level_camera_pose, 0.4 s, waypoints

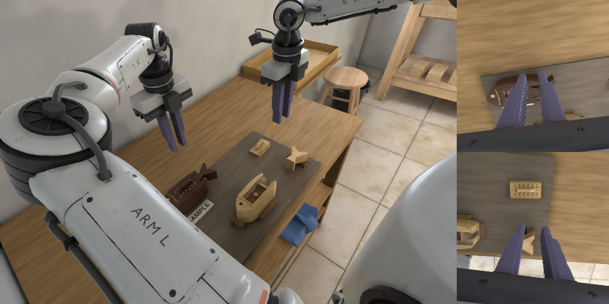R 116 418 558, 0 100 0, 71 0 71, 26. L -164 422 469, 1 100 0, 67 0 75, 18. Base. Camera 576, -5 70 71, 100 7 0
R529605390500600500571500571026 L459606367501600500567500575018 B500500500

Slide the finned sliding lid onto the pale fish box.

R521614392500600500600500504026 L458605368500600500567500575018
